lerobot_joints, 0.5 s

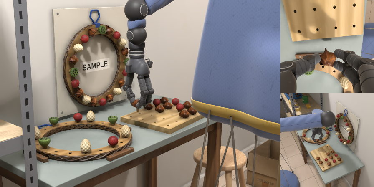R joints 103 32 -118 122 -67 -1 2, 609 -119 120, -2 0 -100, -100 9 2, 28, tips 0 -26 176, 15 25 178, -15 25 178. Torso joints 733. Base. Camera -429 1027 546, 65 -72 -25, -75 -67 0
{"j1.pos": 103.1, "j2.pos": 31.6, "j3.pos": -118.1, "j4.pos": 121.7, "j5.pos": -66.6, "j6.pos": -0.6, "j7.pos": 2.0, "grip.pos": 19, "thumb_x.pos": 0.0, "thumb_y.pos": -25.8, "thumb_z.pos": 176.0, "index_x.pos": 15.2, "index_y.pos": 24.8, "index_z.pos": 177.7, "middle_x.pos": -15.2, "middle_y.pos": 24.9, "middle_z.pos": 177.7, "t1.pos": 732.6, "forward.pos": 0.0, "left.pos": 0.0, "turn_left.pos": 0.0}

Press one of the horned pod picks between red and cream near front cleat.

{"j1.pos": 101.2, "j2.pos": 16.6, "j3.pos": -113.9, "j4.pos": 124.4, "j5.pos": -67.1, "j6.pos": -2.9, "j7.pos": 18.2, "grip.pos": 9, "thumb_x.pos": 0.0, "thumb_y.pos": -10.8, "thumb_z.pos": 171.0, "index_x.pos": 15.2, "index_y.pos": 13.9, "index_z.pos": 174.7, "middle_x.pos": -15.2, "middle_y.pos": 14.0, "middle_z.pos": 174.7, "t1.pos": 730.7, "forward.pos": 0.0, "left.pos": 0.0, "turn_left.pos": 0.0}
